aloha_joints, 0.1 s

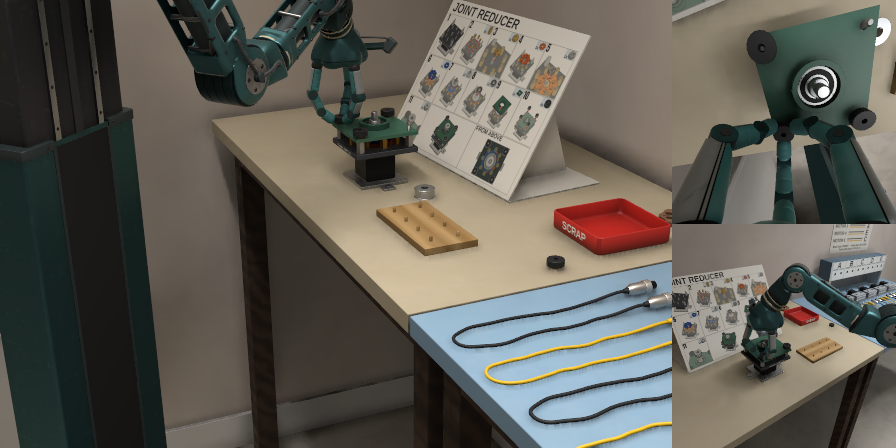R joints -87 23 93 8 -76 169, 93 485 964, 0 0 -100, 14 -99 0, 18, tips 0 -18 151, 15 8 151, -15 9 151. Torso joints 779. Base. Camera 953 -1066 1477, -46 81 -38, 88 48 -3
[-1.512, 0.397, 1.623, 0.137, -1.333, 2.956, 0.12, 0.000, -0.018, 0.151, 0.015, 0.008, 0.151, -0.015, 0.009, 0.151, 0.779, 0.000, 0.000, 0.000]

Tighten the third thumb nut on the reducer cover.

[-1.515, 0.397, 1.626, 0.126, -1.333, 2.966, 0.02, 0.000, -0.001, 0.143, -0.006, -0.003, 0.138, 0.007, -0.004, 0.137, 0.779, 0.000, 0.000, 0.000]
